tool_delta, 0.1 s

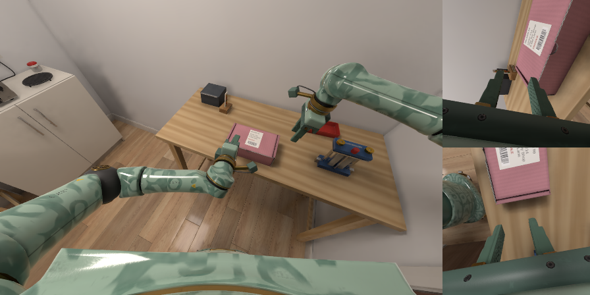R 266 410 370, -15 99 5, 34 0 94, 40. L 55 459 367, 31 31 90, -11 95 -29, 40. Base. Head 2 53. Camera 1409, 0 80 60, 100 0 0

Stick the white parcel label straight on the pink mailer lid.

R500500500 L481494495500500500500 B500500500
